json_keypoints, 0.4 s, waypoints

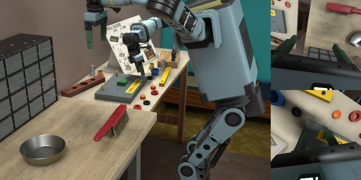R 419 -116 79, -21 -20 -96, -67 74 0, 51. L 408 438 404, 0 0 -100, 0 100 0, 110. Base. Camera -208 1657 786, 32 -86 -40, -94 -35 0
{"right": {"points": [444.7, -92.4, 193.4, 442.7, -142.2, 78.7, 395.5, -89.8, 78.4]}, "left": {"points": [408.4, 438.1, 524.1, 408.2, 502.8, 404.0, 408.5, 372.8, 404.3]}, "base": [0.0, 0.0, 0.000]}

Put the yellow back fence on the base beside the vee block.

{"right": {"points": [368.5, -183.2, 183.8, 397.5, -210.2, 65.2, 330.5, -188.0, 64.7]}, "left": {"points": [408.4, 437.9, 524.3, 408.2, 502.8, 404.2, 408.4, 372.8, 404.3]}}
